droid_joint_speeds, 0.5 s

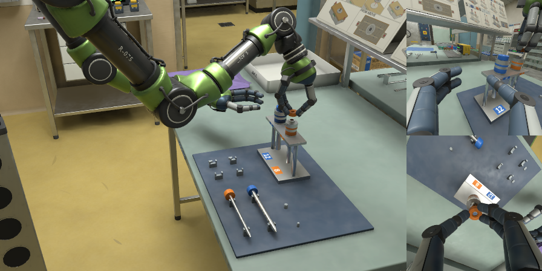R joints -2 28 90 -33 -98 -126, 644 -254 217, -1 5 -100, -46 89 5, 14, tips 0 -16 144, 12 14 146, -12 16 146. L joints -9 20 53 94 -78 -17, 664 -63 157, 69 -72 0, -72 -69 0, 45, tips 0 31 145, 12 -30 146, -12 -30 146. Torso joints 739. Base. Camera -81 -1025 735, 43 75 -50, 86 -51 -2

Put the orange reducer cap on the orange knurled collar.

[0.00, -0.01, 0.00, 0.00, 0.01, 0.00, 1.00, 0.000, 0.000, 0.000, 0.000, 0.000, 0.000, 0.000, 0.000, 0.000, 0.00, 0.00, 0.00, 0.00, 0.00, 0.00, 0.64, 0.000, 0.000, 0.000, 0.000, 0.000, 0.000, 0.000, 0.000, 0.000, 0.000, 0.000, 0.000, 0.000]
